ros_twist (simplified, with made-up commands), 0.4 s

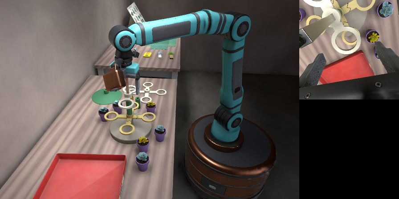R 712 143 284, 0 0 -100, -87 50 0, 91. Base. Camera 779 913 747, -18 -81 -56, -97 22 -1

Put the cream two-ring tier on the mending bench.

twist: {linear: {x: 0.007, y: -0.002, z: -0.047}, angular: {x: 0.00, y: 0.00, z: -0.03}}
gripper: {position: 0.091}
cmd_vel: {linear: {x: 0.000, y: 0.000}, angular: {z: 0.000}}
